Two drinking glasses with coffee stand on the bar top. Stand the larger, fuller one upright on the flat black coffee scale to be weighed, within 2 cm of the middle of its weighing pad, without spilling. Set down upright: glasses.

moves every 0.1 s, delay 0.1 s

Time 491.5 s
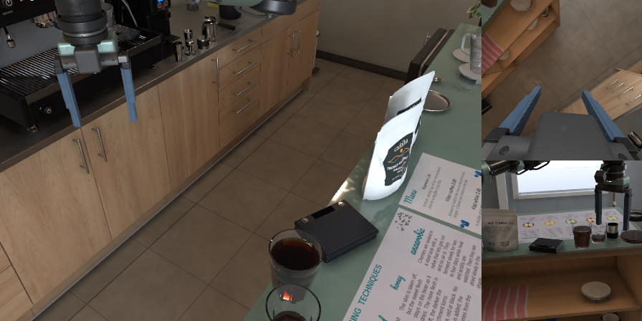C538 R442597402500600500402500481080e513547424

hold
R506502498499500500500
R515505495497500499500
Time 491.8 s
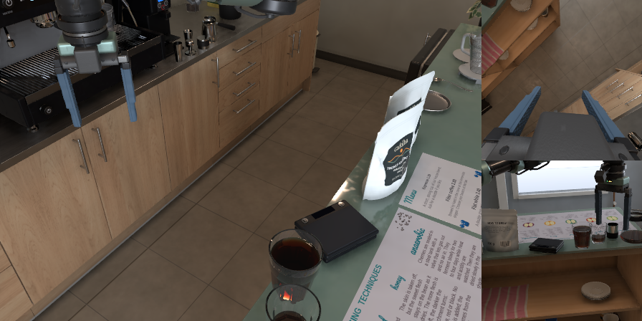C538 R443597401500600499402500481080e514547425

R526509491494499499500
R536512488491499498500
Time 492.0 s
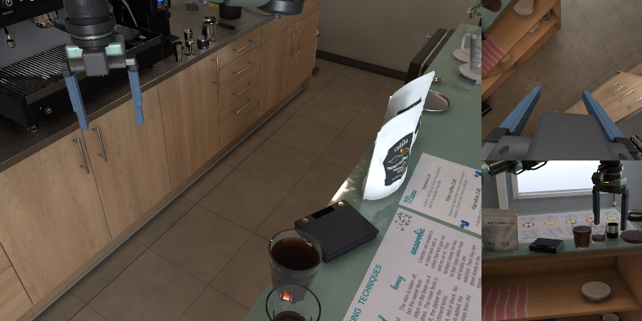C538 R449599399501600495402500481080e519548426

R543514486489499497500
R546516485487499497500
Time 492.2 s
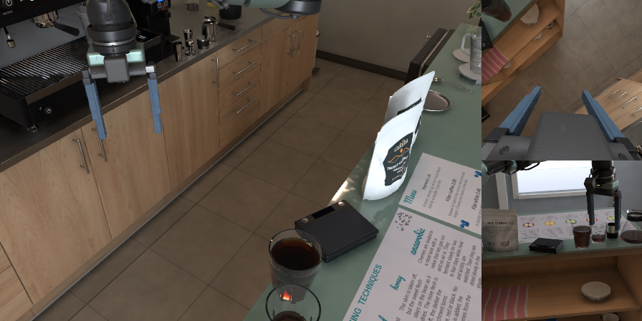C538 R458602396503599487402500480080e527548428

R547518485485499496500
R548519485484498496500
